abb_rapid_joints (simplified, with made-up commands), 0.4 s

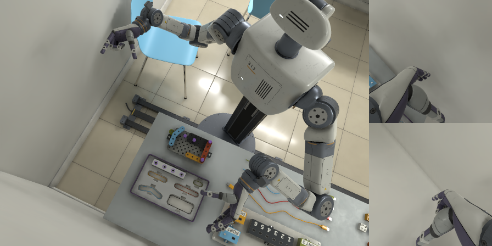R joints -14 29 51 129 -101 50 -125, 446 -417 450, 69 71 -11, 72 -68 15, 72, tips 15 -12 123, 15 105 124, 6 44 74, -10 39 67, -22 39 60. L joints 35 45 -28 136 13 -87 149, 568 214 441, 83 -53 -19, -45 -82 35, 96, tips 15 12 123, 21 -106 124, 4 -106 125, -13 -107 122, -28 -104 102. Torso joints 810. Base. Camera 695 161 1312, -28 -23 -93, -76 65 7
T_ROB_R: MoveAbsJ [-14.2,29.4,50.5,129.5,-101.3,49.8,-125.2], v10, fine, tool0;
T_ROB_R: g_MoveTo 71.9;
T_ROB_R: Set_thumb [15.1,-12.3,123.0];
T_ROB_R: Set_index [15.0,105.4,123.7];
T_ROB_R: Set_middle [6.0,43.7,74.3];
T_ROB_R: Set_ring [-10.2,39.4,67.4];
T_ROB_R: Set_little [-21.6,39.2,59.7];
T_ROB_L: MoveAbsJ [35.2,44.9,-27.6,135.9,12.8,-87.0,149.5], v10, fine, tool0;
T_ROB_L: g_MoveTo 96.0;
T_ROB_L: Set_thumb [15.1,12.0,123.1];
T_ROB_L: Set_index [21.1,-105.6,124.2];
T_ROB_L: Set_middle [4.0,-106.2,125.3];
T_ROB_L: Set_ring [-12.6,-106.9,121.5];
T_ROB_L: Set_little [-28.1,-104.4,102.2];
Set_torso [809.5];
Set_base [0.0,0.0,0.0];

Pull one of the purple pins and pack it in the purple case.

T_ROB_R: MoveAbsJ [-14.3,29.0,50.1,129.1,-98.8,50.4,-124.9], v10, fine, tool0;
T_ROB_R: g_MoveTo 51.6;
T_ROB_R: Set_thumb [15.1,-0.1,124.0];
T_ROB_R: Set_index [15.0,88.4,125.7];
T_ROB_R: Set_middle [6.0,43.7,74.2];
T_ROB_R: Set_ring [-10.2,40.4,66.4];
T_ROB_R: Set_little [-21.4,39.2,59.3];
Set_base [-0.1,0.2,0.0];
